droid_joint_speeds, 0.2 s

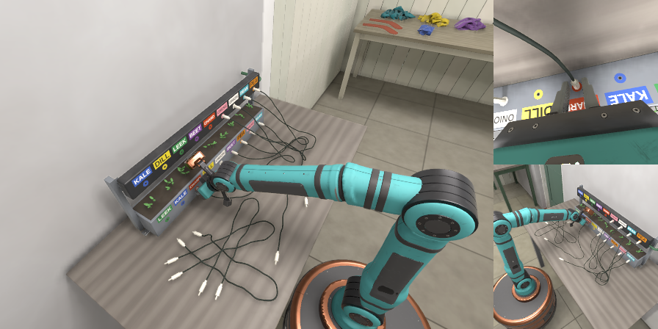R joints -21 -1 115 -8 24 10, 724 235 47, 64 19 -74, -29 96 0, 24. Camera 127 497 833, 53 -45 -72, -66 -75 -2

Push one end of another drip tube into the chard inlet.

[0.00, 0.00, 0.00, 0.00, 0.01, 0.00, 0.74]
